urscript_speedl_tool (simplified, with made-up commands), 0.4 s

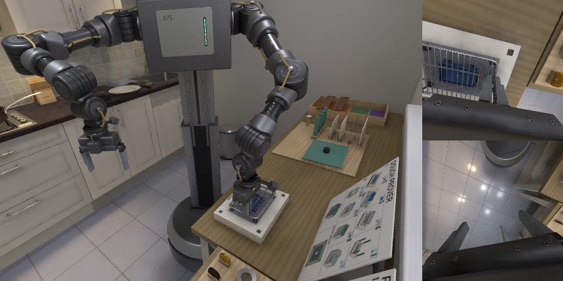R -370 410 623, 0 100 0, 100 0 -3, 110. L 93 595 582, 1 100 0, -61 1 -80, 5. Base. Camera 1413, -3 47 88, 100 6 0

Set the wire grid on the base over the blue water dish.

right: speedl(in_tool([0.000, 0.000, 0.000, 0.00, 0.00, 0.00]), a=5)
right: rq_move(0)
left: speedl(in_tool([-0.001, 0.000, 0.007, -0.01, 0.01, 0.00]), a=5)
left: rq_move(255)
set_base([0.000, 0.000, 0.000])
